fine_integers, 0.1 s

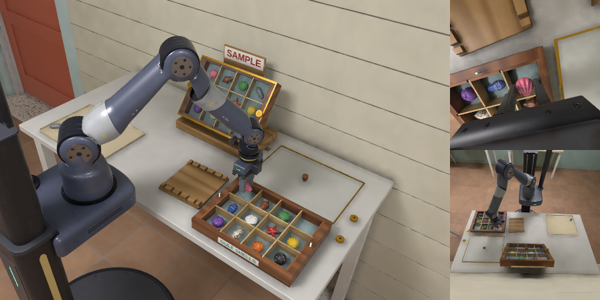R 452 -314 872, 0 0 -100, 100 2 0, 36. Base. Camera -460 -880 1840, 64 47 -61, 61 -79 3
45228,-31417,87212,-22037,-22389,-65,3564,0,0,0

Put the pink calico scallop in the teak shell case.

45157,-31396,85853,-22035,-22386,-69,3108,8,3,0
